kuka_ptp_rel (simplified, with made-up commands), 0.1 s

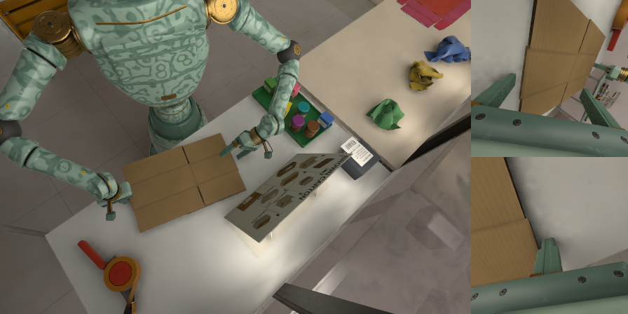R joints 82 48 -109 95 -125 72 29, 459 -278 772, 0 0 -100, 6 -100 0, 0. L joints 37 54 -56 99 -93 57 5, 428 170 817, 7 -76 -65, 5 -65 76, 109. Torso joints 321. Base. Camera 804 7 1765, -35 17 -92, 34 94 5

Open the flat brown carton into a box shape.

R: PTP_REL {A1 -0.01, A2 -0.24, A3 0.11, A4 0.66, A5 -0.51, A6 0.27, A7 1.14}
L: PTP_REL {A1 -0.03, A2 -0.15, A3 -0.05, A4 0.30, A5 -0.31, A6 -0.30, A7 0.51}
L: GRIP(110.0)
